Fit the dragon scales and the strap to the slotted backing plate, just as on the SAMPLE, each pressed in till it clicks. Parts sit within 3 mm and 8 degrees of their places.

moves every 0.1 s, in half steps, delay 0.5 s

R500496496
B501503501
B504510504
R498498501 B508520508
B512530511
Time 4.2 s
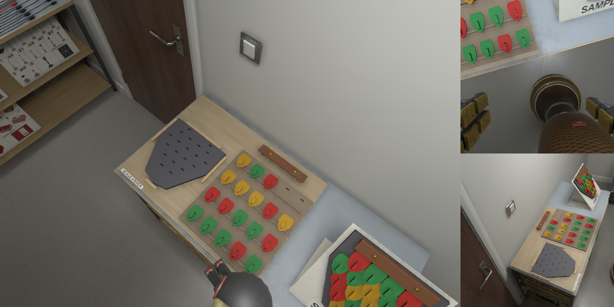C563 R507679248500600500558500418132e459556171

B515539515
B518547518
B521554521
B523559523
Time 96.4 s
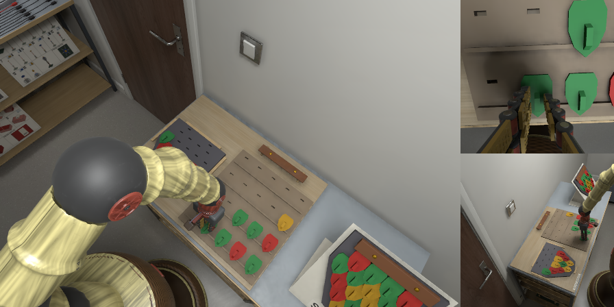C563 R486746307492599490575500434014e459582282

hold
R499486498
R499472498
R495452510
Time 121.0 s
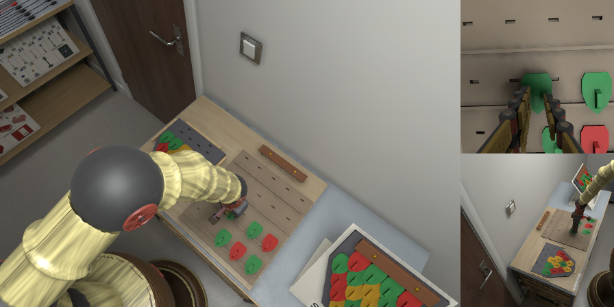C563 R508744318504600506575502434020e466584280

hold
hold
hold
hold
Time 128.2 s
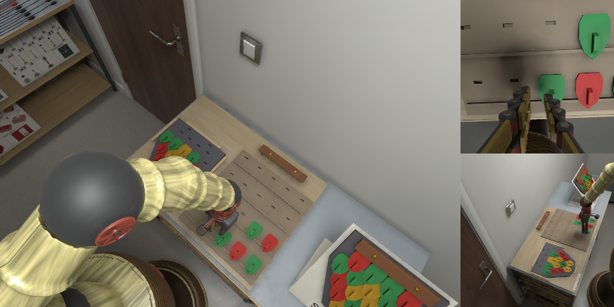C563 R497738298492599492575501433020e462578273

hold
hold
R499508498500498500500
R502516499500496500500
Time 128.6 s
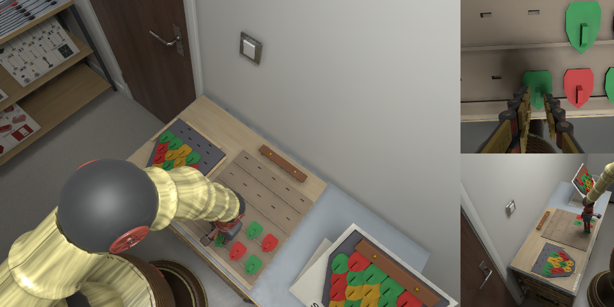C563 R498742295492599491575500433020e464580273

R502518499500496500500
R502514499500498500480
R499508498
R499502498
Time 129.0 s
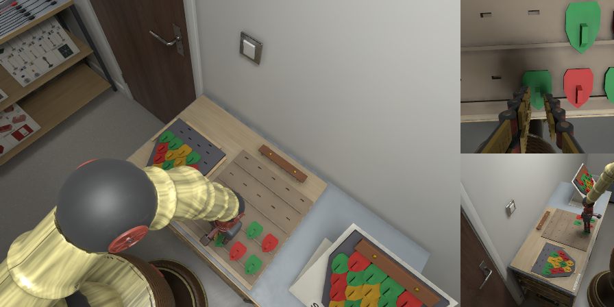C563 R498743295492599491575500434020e464580274

hold
hold
R499498498
hold
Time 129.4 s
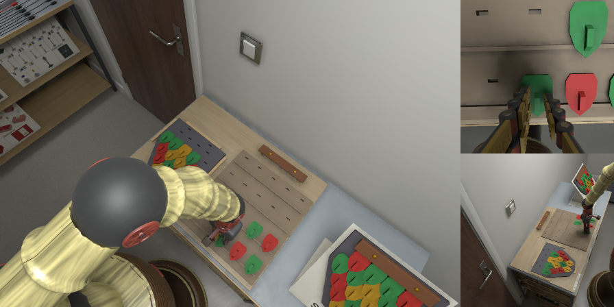C563 R499746295492599491576500435020e467583275

hold
hold
hold
hold
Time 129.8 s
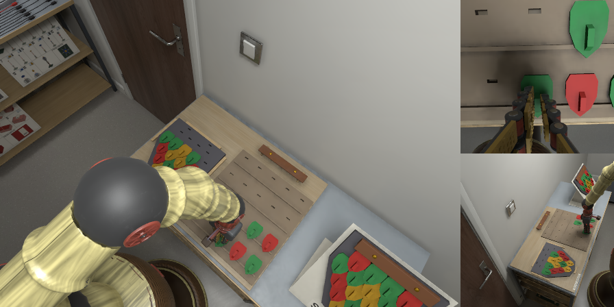C563 R499746295492599491576500435007e467583275

R497486499
R498470501
R494450514
R488440533
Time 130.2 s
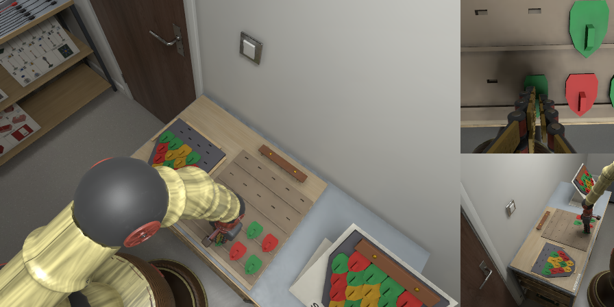C563 R499746295492599491576500435003e467583275

R477452566
R471474593
R467492607
R466498610
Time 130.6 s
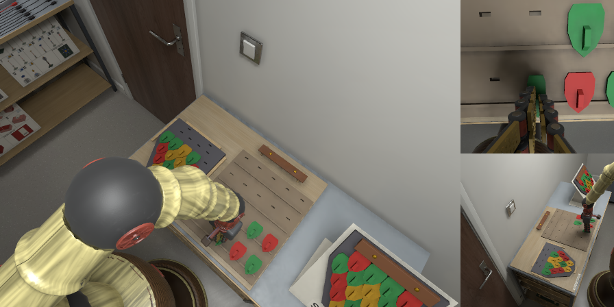C563 R498741296492599491576500435003e463579274

R465498606503502501500
R465498606
R465498606
R465498608503502501500
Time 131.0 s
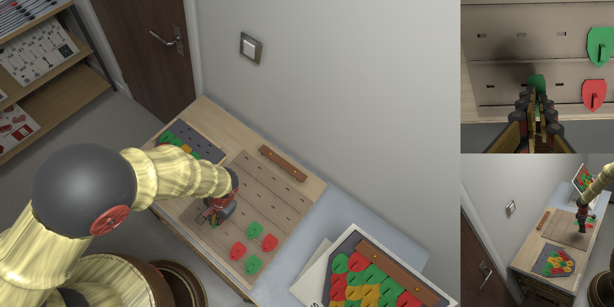C563 R492734317493599490576499435003e457578281

R465500608
R469504605
R471518593
R474528578504502501500
